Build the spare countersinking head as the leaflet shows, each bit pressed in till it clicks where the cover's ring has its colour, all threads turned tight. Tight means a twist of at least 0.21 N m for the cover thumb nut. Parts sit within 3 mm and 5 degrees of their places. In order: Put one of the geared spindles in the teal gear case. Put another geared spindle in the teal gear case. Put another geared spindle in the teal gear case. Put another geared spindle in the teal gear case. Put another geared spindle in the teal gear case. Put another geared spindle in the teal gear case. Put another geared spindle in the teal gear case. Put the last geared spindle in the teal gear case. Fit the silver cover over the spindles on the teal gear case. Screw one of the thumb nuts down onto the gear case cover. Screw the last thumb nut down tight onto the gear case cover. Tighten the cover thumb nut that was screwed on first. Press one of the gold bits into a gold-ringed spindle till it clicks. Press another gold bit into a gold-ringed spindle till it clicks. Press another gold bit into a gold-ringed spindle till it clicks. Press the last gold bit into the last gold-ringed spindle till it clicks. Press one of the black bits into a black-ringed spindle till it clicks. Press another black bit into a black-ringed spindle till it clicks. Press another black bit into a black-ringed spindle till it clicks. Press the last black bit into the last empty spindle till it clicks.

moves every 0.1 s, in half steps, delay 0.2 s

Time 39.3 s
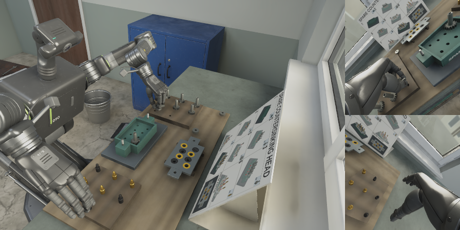C537 R448617329500600500591500458096t515488623i521606624m504606625r487607622l472604602e359609327 L490644456505600497417506555000t515462624i516444626m506456567r490459560l478460554e469607550

hold
hold
Lr500499499
Lt501497499i501503499
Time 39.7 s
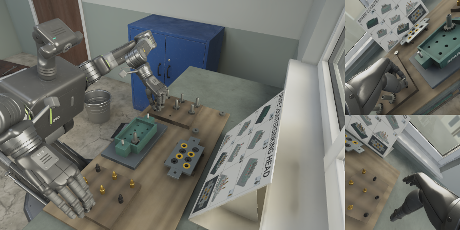C537 R448617329500600500591500458096t515488623i521606624m504606625r487607622l472604602e359609327 L489644455505600497417506555000t515462624i516444626m506456567r490459560l478460554e469606549

L498500501t500501500i500499500r500501500
Lr500501501
Lt500501500i500498500
Lt500502500i500498500
L498494501t500503500i499496500
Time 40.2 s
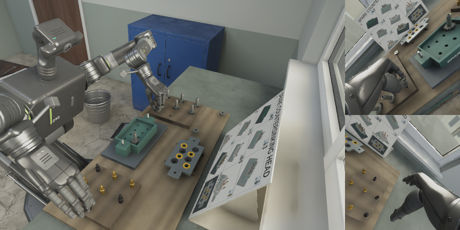C537 R448617329500600500591500458096t515488623i521606624m504606625r487607622l472604602e359609327 L489644455505600497417506555000t515464625i516443626m506456567r490459560l478460554e469606549

L498478501t500509500i499491500m500500502r500500502l500500502
L500462503m500499504
L506460515t500505500
L516468528500498500500m500499503r500500502l500500502
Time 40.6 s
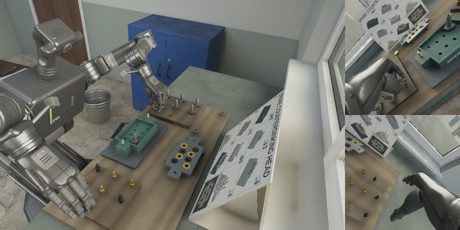C537 R448618329500600500591500458096t515488623i521606624m504606625r487607622l472604602e359609327 L489642455505600497417506555008t515469625i515437626m506456568r490459561l478460555e469605549

L525484541500494500500m500500502
L527496544500494500500i500500499m500500502r500500502
L520514535m500500502r500500502l500500501
L510522520499498498500r500500502l500500501
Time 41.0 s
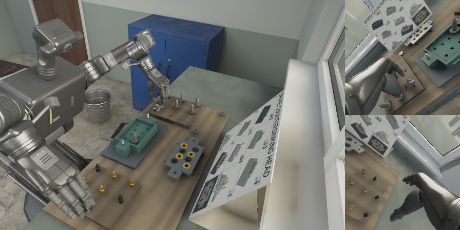C537 R448617329500600500591500458096t515488623i521606624m504606625r487607622l472604602e359609327 L493637460505600497415506553013t515473625i515433626m506456572r490459563l478460557e466607553

L501520509r500500502
Lm500501501l501501502
L498500501
Ll501501501
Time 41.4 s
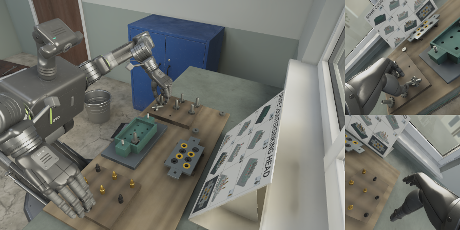C537 R448617329500600500591500458096t515488623i521606624m504606625r487607622l472604602e359609327 L495641464505600497415506552013t515473625i515433625m506456573r490459566l478460558e465610556

hold
hold
hold
hold
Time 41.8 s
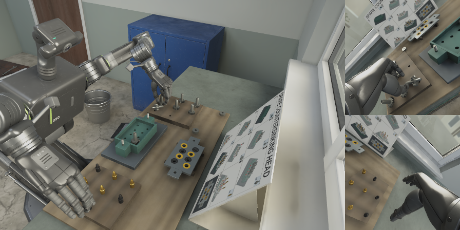C537 R448617329500600500591500458096t515488623i521606624m504606625r487607622l472604602e359609327 L495641464505600497415506552013t515473625i515433625m506456574r490459566l479461559e465610556

hold
L498502504500516500500t501498499
L498506504500530500500t501493498i500504499m500500499r500500499l500500499
L497508507500538500500t500499500i499501500m500500501r499500500l500500501
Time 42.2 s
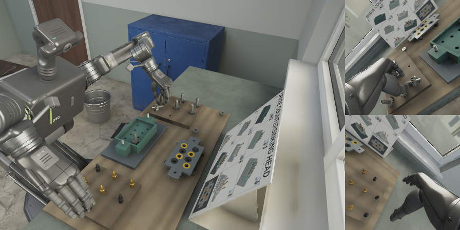C537 R448617329500600500591500458096t515488623i521606624m504606625r487607622l472604602e359609327 L495641464505600497416506555012t515472625i515433625m506456574r490459566l479461559e465610557

L496508505500538500500t500499500i500501500m499500500l500500501e488516521
L498512504500524500500t500497500i500503500m500500498r500500498l500500499
L497516502500510500500t500501500i500501500m500500501r501500500l501500500
L498520501t500498500i500502500m500500501l500500499
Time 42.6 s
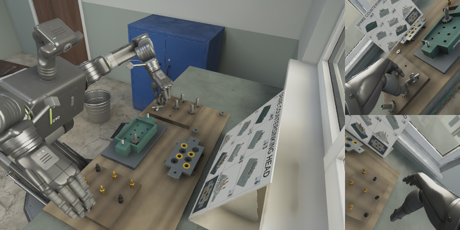C537 R448618329500600500591500458096t515488623i521606624m504606625r487607622l472604602e359609327 L495643464504600496430506572009t515470624i515435625m506457574r490460566l479461560e463614560

L498518501t500503501i500499501r500500501l500500501
L498512501
L498506501
hold
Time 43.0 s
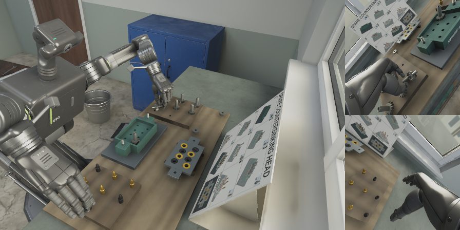C537 R448617329500600500591500458096t515488623i521606624m504606625r487607622l472604602e359609327 L495647464504600496432506573008t515469624i515436626m506457574r490460566l479461559e463615561

hold
Lt500497500i500505500
Lt500495500i500507500
Li501507500
Lt500494500i501507500
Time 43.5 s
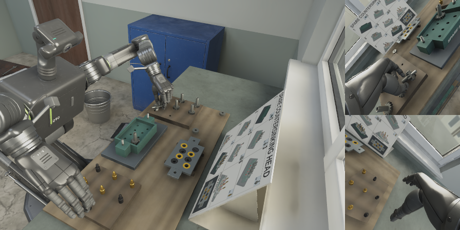C537 R448617329500600500591500458096t515488623i521606624m504606625r487607622l472604602e359609327 L494647464504600496432506573006t515469625i516439626m506457574r490460566l479461560e463615561

Lt500493499i501507499
Lt500492499i500505499
Lt500493498i500505498m500500499l500500499
Lm500500498r500500498l500500498
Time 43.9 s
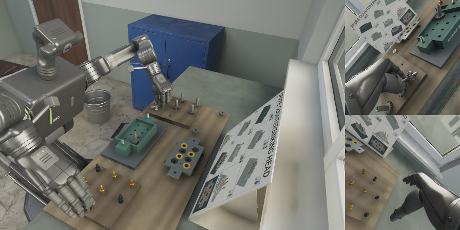C537 R448617329500600500591500458096t515488623i521606624m504606625r487607622l472604602e359609327 L494647464504600496432506573003t515468626i516444626m506457574r490460566l479461560e463615561

Lm500500497
Lr500500497l501500498
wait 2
L500492500
L500482500
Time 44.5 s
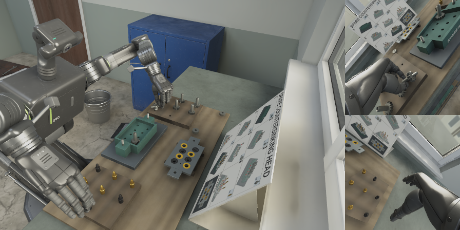C537 R448617329500600500591500458096t515488623i521606624m504606625r487607622l472604602e359609327 L494647464504600496432506573002t515468625i516445626m506457571r490460563l479461557e463615561

L498472501
L497468502
L497466502
L498468501
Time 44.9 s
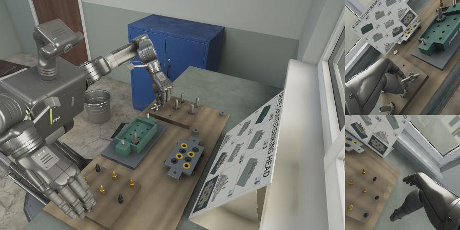C537 R449617329500600500591500458096t515488623i521606624m504606625r487607622l472604602e359609327 L495643464504600496432506573001t515467625i516444626m506457571r490460563l479461557e463614560

L498470501i500502500m500500499
L498470501
L497470500t500497501m500500503r500500503l500500503
L499470498i500501500
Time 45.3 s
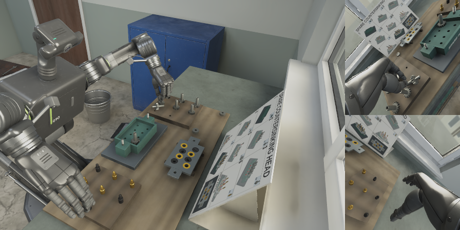C537 R448617329500600500591500458096t515488623i521606624m504606625r487607622l472604602e359609327 L494636464504600496432506573000t515462624i517448625m506457571r490460563l479461557e463612559

L499468498t500496500
L498466497i500504499e499482496
L495468496t501496499i501505499m500500498r500500499l500500498
L496480498r500500498
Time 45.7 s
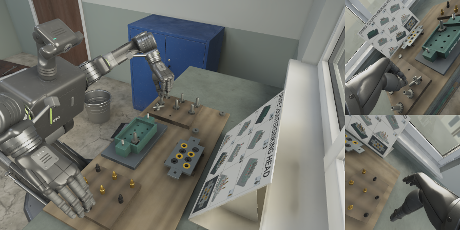C537 R448617329500600500591500458096t515488623i521606624m504606625r487607622l472604602e359609327 L494631464504600496432506573000t515460625i516448626m506457574r490460566l479461560e464609558

L497492500m500500497r500500497l500500498
Lt500496499
Li500503499
hold
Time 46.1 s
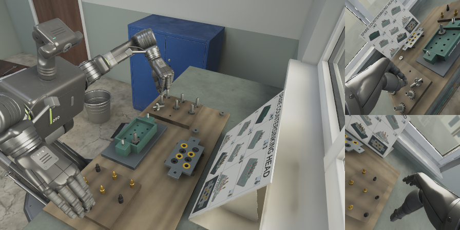C537 R448618329500600500591500458096t515488623i521606624m504606625r487607622l472604602e359609327 L494629463504600496432506573000t515461625i517449625m506457571r490460563l479461558e464608557

Li500502499m500500501r500500501
hold
Lt500496499i500501500l500500501
Lt500496499i500499500m500500502r500500502
Li500498500l500500501
Li501500500
Li500499500m500500501l501500501
hold
